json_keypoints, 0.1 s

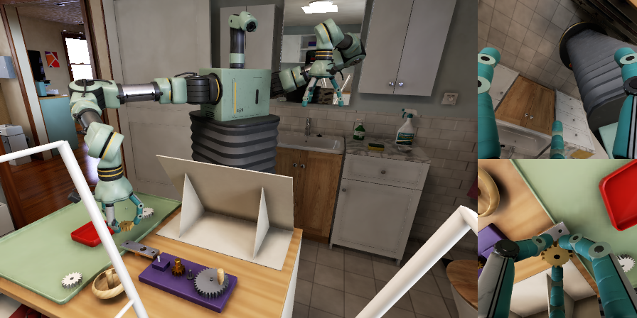R 256 -600 98, 0 0 -100, -85 53 0, 31, tips 0 -15 146, 9 5 146, -39 22 147. L 359 134 406, 0 0 -100, 0 -100 0, 142, tips 0 82 147, 71 -41 147, -71 -41 147. Base. Camera 941 -725 526, -73 59 -34, 62 78 2
{"right": {"points": [256.1, -599.8, 217.7, 277.8, -613.9, 97.8, 234.8, -586.8, 97.6], "thumb": [0.0, -15.1, 145.9], "index": [9.2, 5.3, 146.4], "middle": [-38.7, 22.2, 146.8]}, "left": {"points": [358.9, 134.0, 525.7, 358.7, 53.0, 405.6, 358.6, 215.1, 405.7], "thumb": [0.0, 82.0, 146.6], "index": [71.1, -41.0, 146.5], "middle": [-71.1, -41.0, 146.5]}, "base": [0.0, 0.0, 0.000]}

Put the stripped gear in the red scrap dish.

{"right": {"points": [184.9, -627.8, 217.0, 198.9, -639.6, 97.1, 171.0, -616.9, 97.0], "thumb": [0.0, -11.4, 144.8], "index": [4.2, 3.9, 144.2], "middle": [-31.9, 18.9, 146.2]}, "left": {"points": [359.1, 133.7, 525.5, 358.9, 52.8, 405.4, 358.9, 214.9, 405.6]}}
